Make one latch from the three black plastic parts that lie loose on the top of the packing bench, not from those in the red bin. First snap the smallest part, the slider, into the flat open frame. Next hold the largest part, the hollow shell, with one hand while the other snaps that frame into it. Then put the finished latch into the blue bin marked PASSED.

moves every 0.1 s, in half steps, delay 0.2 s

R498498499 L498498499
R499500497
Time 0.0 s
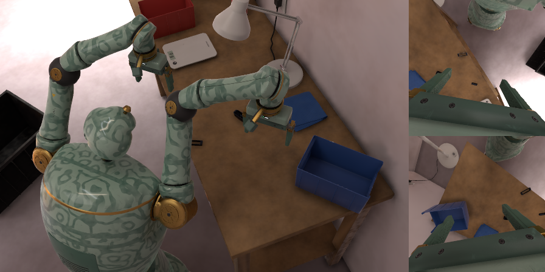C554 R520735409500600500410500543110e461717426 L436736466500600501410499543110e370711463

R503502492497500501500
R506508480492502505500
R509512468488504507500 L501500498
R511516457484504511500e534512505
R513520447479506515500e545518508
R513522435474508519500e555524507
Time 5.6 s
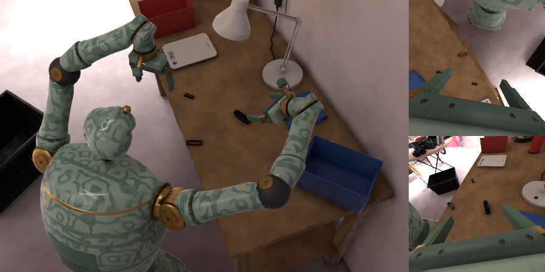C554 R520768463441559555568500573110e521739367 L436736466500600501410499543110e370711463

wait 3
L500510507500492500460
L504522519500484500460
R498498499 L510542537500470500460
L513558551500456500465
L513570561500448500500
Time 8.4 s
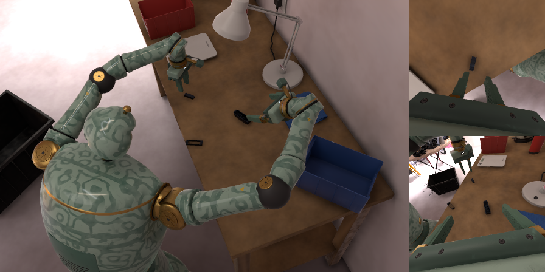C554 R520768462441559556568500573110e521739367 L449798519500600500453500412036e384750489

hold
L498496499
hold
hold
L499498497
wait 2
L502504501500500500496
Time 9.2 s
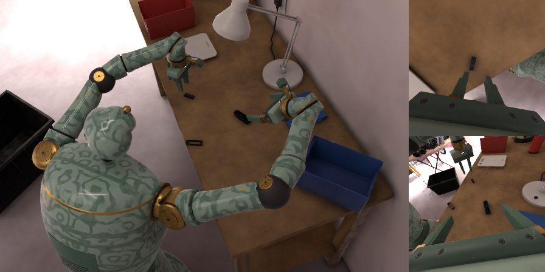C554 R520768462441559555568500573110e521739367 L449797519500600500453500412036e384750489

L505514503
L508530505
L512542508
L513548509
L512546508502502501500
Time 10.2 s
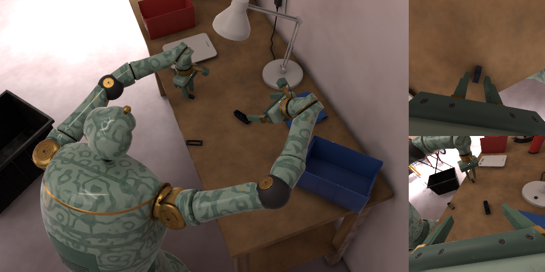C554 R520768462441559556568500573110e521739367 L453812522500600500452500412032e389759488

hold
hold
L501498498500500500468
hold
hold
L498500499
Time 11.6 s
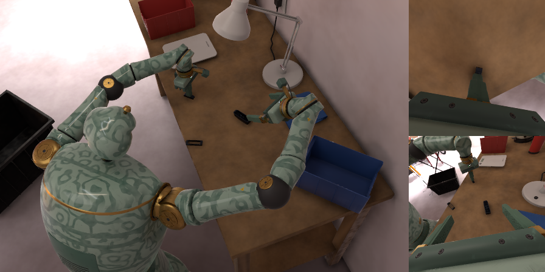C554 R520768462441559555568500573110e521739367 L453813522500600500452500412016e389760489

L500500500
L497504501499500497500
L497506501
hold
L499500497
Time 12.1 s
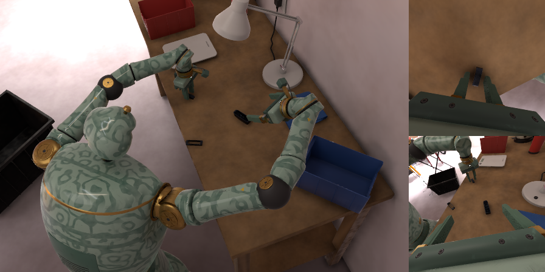C554 R520768462441559555568500573110e521739367 L453814522501600500452500412032e388760489

L499498497500500500468
hold
hold
hold
hold
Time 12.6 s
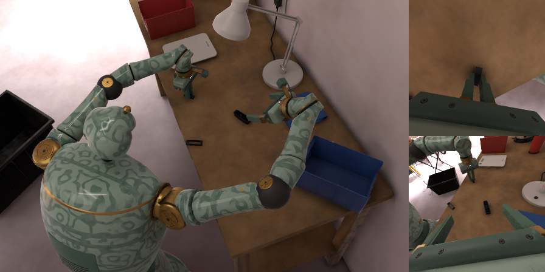C554 R520768462441559556568500573110e521739367 L453814522501600500452500412013e388760489

hold
L498488499
L499476497
L499460494
L500450486500498500500
L504458457500490500500
L507478426500482500500
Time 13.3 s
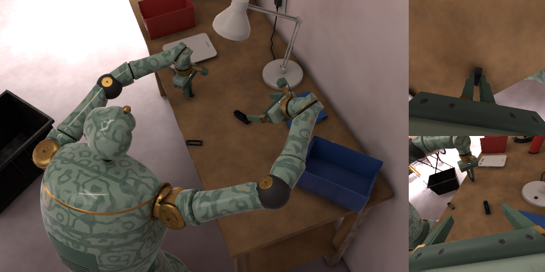C554 R520768462441559555568500573110e521739367 L453808521501600500452500412013e388756488

L508494406499476502500e476488511
L509500394499474502500e486494507
L510504392499474502500e496500502
L511504391500474500500e504502498
L510504392500474500500e512502493
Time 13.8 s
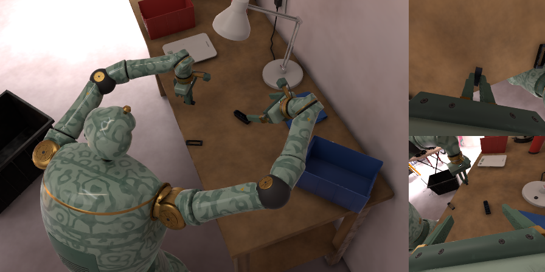C554 R520768462441559555568500573110e521739367 L455805499500600501470501405013e383752490

L509504401499476502500e518500487
L507502426497482501500
L504500453498488499500
L501500477
L500500493500498500500
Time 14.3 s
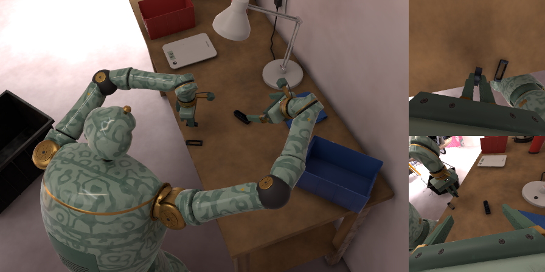C554 R520768462441559555568500573110e521739367 L458806475500600500489500401013e387752488

hold
hold
L499500494496500502500
L500500486490502505500
L498504473481502507500
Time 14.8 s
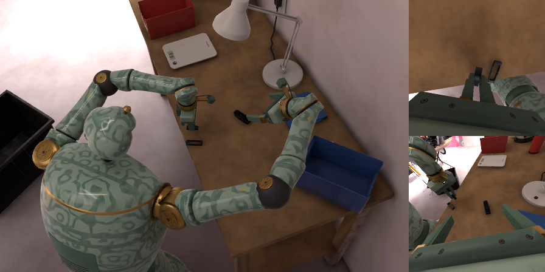C554 R520768462441559555568500573110e521739367 L458806474500600500491500400013e387753488

L498506463475500510500
L498506458468500513500
L499506461468502513500
L499510468476502511500
L499512480487500506500
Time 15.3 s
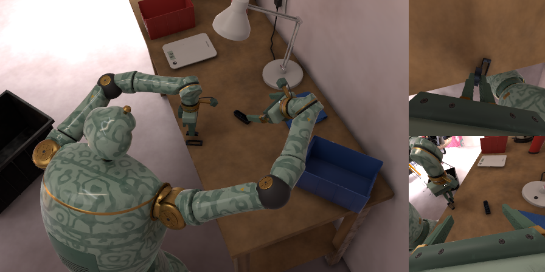C554 R520768462441559556568500573110e521739367 L458808465491597478492478403013e391758486

L499510490493500503500
L499506497
L500504500
hold
hold
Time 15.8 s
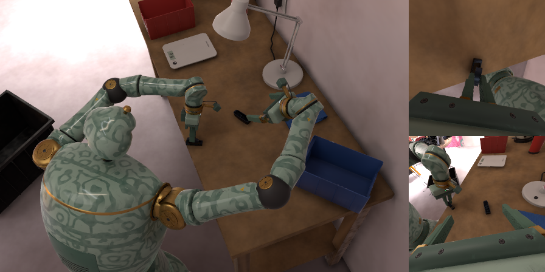C554 R520768462441559555568500573110e521739367 L458810462487594469492468406013e393760485

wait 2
L498500499501500498500
L498502499
L498502499
L498502499
L498502499
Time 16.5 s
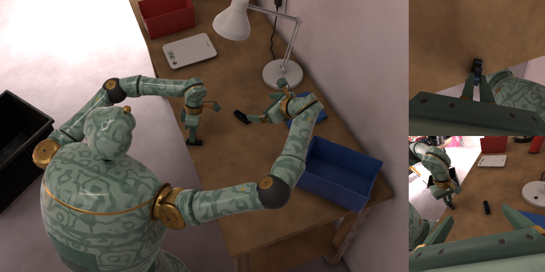C554 R520768462441559555568500573110e521739367 L458811462487595470492469405013e393761486

L498504499
hold
L500502500
L500502500
L498498499
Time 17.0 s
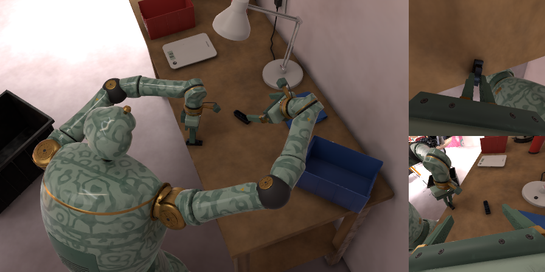C554 R520768462441559556568500573110e521739367 L458812462487595470492469405013e393761486

hold
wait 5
L501498498
L501496498
L503496499
L506498499499500497500
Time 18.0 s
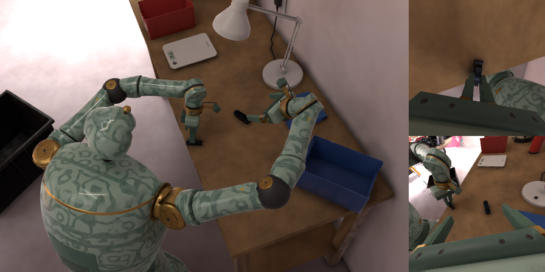C554 R520768462441559556568500573110e521739367 L458812462487595470492469405013e393761486

L506500499500500493500
L504502500500498488500
L503502502499496487500
L502500501499498490500
L502500501504500493500
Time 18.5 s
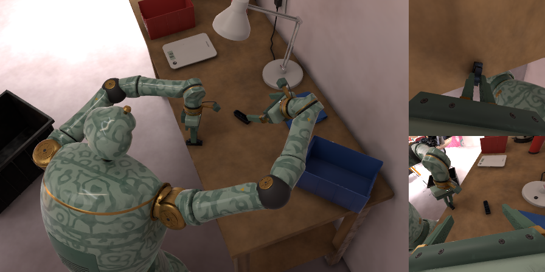C554 R520768462441559555568500573110e521739367 L459812462494595469491469405013e391763488

L501500503512500496500
L501500503523500498500
L499500502531500496500
L499502502535500497500
L499502502534500496500
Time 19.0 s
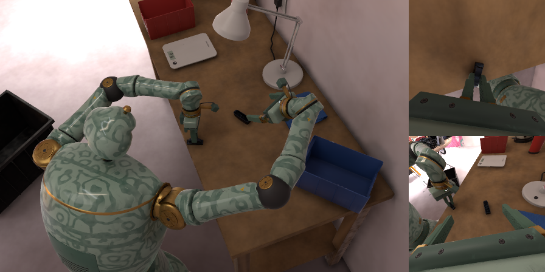C554 R520768462441559555568500573110e521739367 L460812463498599484490484402013e390760488

L500504500523500498500
hold
L498502499
hold
hold
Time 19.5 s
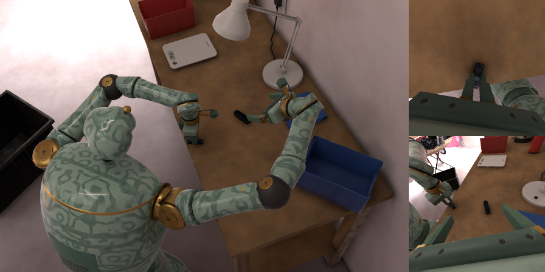C554 R520768462441559555568500573110e521739367 L460813463500600501490501401013e391756486

hold
L500498500500500500510
L500498500500500500508
hold
hold
L499496497
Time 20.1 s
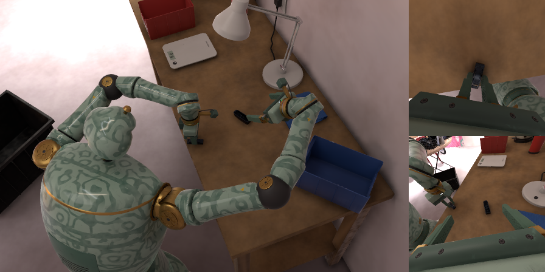C554 R520768462441559556568500573110e521739367 L460813463500600500490500401021e391756486

L501492498
L501490498
L501492498
hold
L498498499
L498498499500500500479
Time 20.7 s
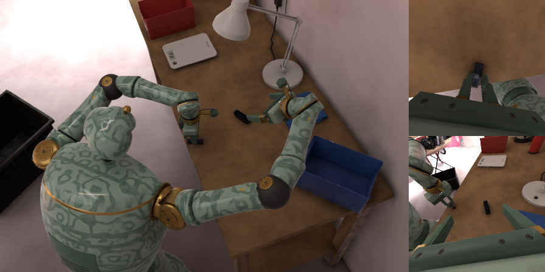C554 R520768462441559556568500573110e521739367 L460812463500600500490500401021e391755485

hold
hold
hold
hold
L498504499
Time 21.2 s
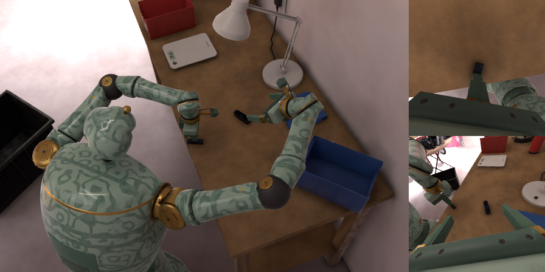C554 R520768462441559556568500573110e521739367 L460812463500600500490500401000e391755485

L498508499
L500510500
L500508500
L500510500
L498514499
L498518499
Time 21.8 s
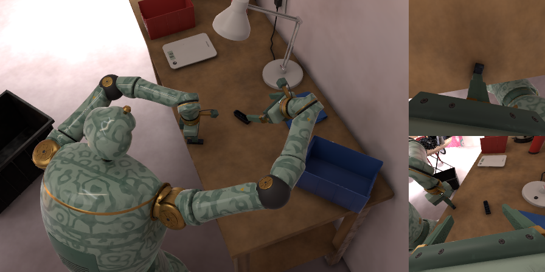C554 R520768462441559556568500573110e521739367 L460813463500600500490500401000e391756485

L498524499
L498528499
L500532500
L500500500
hold
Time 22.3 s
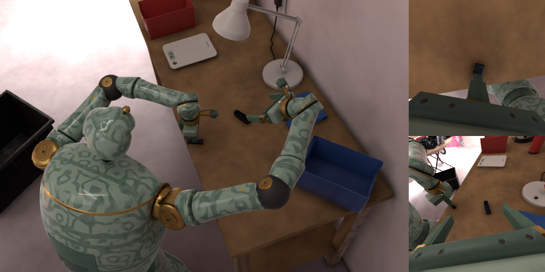C554 R520768462441559556568500573110e521739367 L460813463501600501490501401000e391756485

hold
hold
hold
hold
L498494499
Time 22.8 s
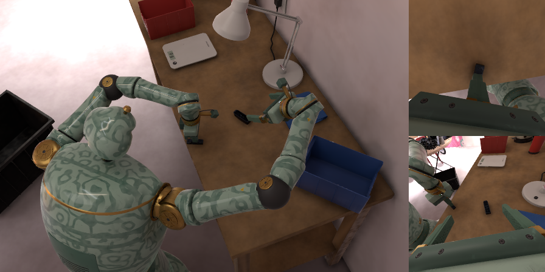C554 R520768462441559556568500573110e521739367 L460813463500600500490500401000e391756485

L498490499
L498490499
hold
hold
hold
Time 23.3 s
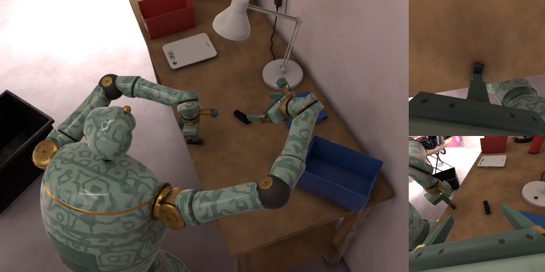C554 R520768462441559556568500573110e521739367 L460812463500600500490500401000e391755485

R500512504500500500460 L500498500500500500538
R499530513500500500460
R498556525500500500460
R498576537500500500480
R497590541
R496594543
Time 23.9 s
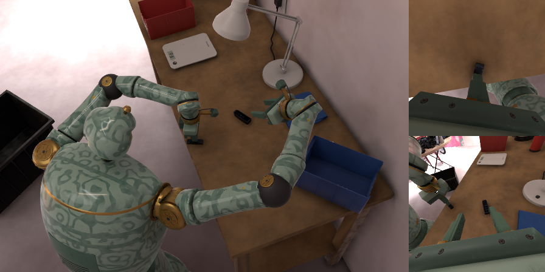C554 R520777466441559555568500573050e522742372 L460812463500600500490500401016e391755485

R492586538
R487574535 L498500499
R483562527 L498504499
R482552521 L500508500
R487534513 L500510500
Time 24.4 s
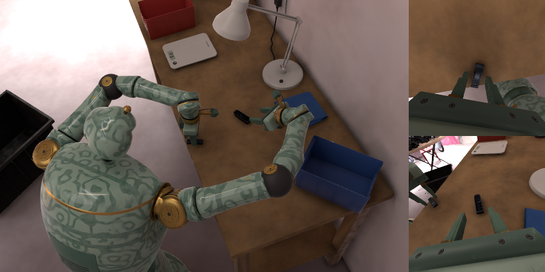C554 R518799477441559555568500573050e525749382 L460812463500600500490500401038e391755485

R490520508 L500510500
R493510503 L498506499
hold
hold
L499500497498498499462
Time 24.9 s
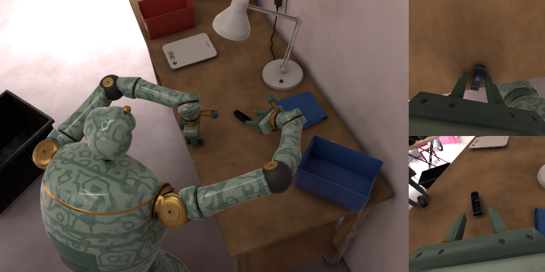C554 R515806480441559556569500573050e525751384 L460814463500600500490500401038e391757485

hold
L500498500500500500500
hold
hold
hold
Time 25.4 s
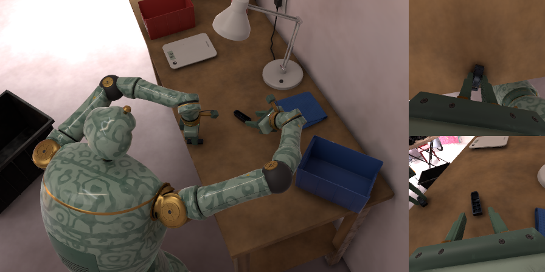C554 R515806480441559556569500573050e525751384 L460814463500600500490500400019e391757486

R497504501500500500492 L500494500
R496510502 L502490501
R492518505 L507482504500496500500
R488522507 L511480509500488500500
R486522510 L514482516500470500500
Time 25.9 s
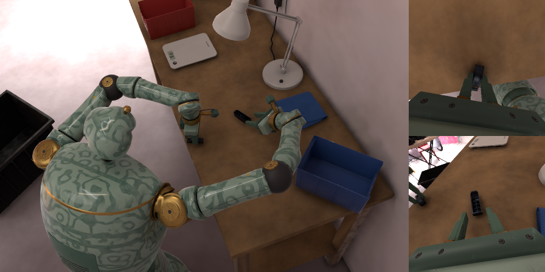C554 R514809480441559556569500573042e525752385 L461813464500600500491500400019e392756485

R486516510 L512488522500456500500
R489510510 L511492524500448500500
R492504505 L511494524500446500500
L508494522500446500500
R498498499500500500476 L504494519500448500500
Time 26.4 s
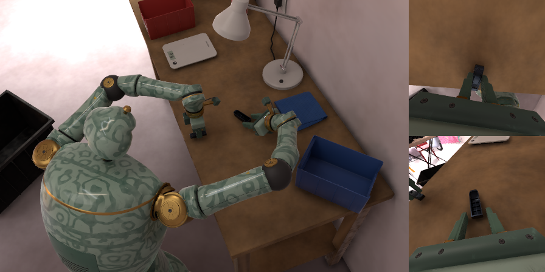C554 R512813483441559556569500573042e525753388 L464810470500600499530499405020e393755483

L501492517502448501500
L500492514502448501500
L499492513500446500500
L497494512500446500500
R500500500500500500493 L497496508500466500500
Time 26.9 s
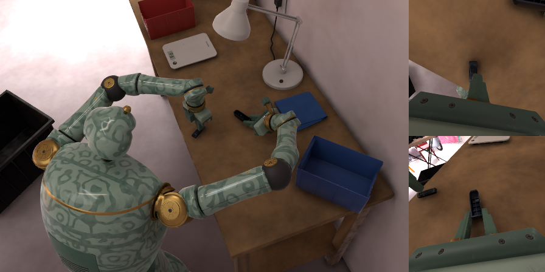C554 R512813483441559556569500573025e525753388 L465808474500600500572500431000e393755484

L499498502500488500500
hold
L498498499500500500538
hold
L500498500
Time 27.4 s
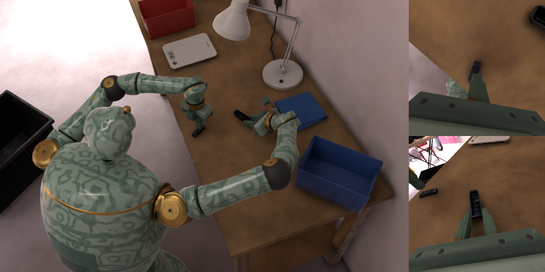C554 R512813483441559556569500573025e525753388 L465808475500600500582499443003e393756484

hold
hold
L497502498500504500500
L492508497500508500500
L489514498500510500500
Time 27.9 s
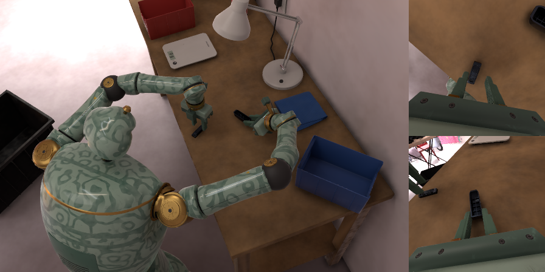C554 R512813483441559556569500573025e525753388 L465808475500600500582499442038e393756484

L488520500500512500500
L491522499500510500500
L496520500
L500516500
L500512500
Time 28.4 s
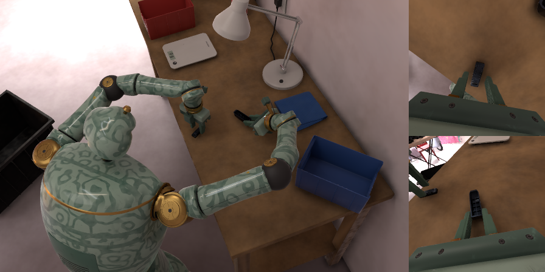C554 R512813483441559556569500573025e525753388 L463813475500600499576499436038e391758486

hold
hold
L500498500502500501462
hold
hold
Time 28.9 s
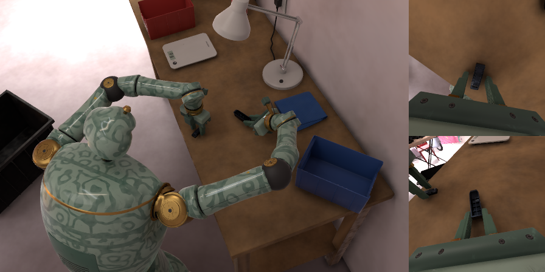C554 R512813483441559556569500573025e525753388 L463815475500600500577500436021e391759486

R498498499
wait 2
R500494500 L499490497
R498488499 L498478499
R490480501 L498462499
R477478502 L497452501500498500500
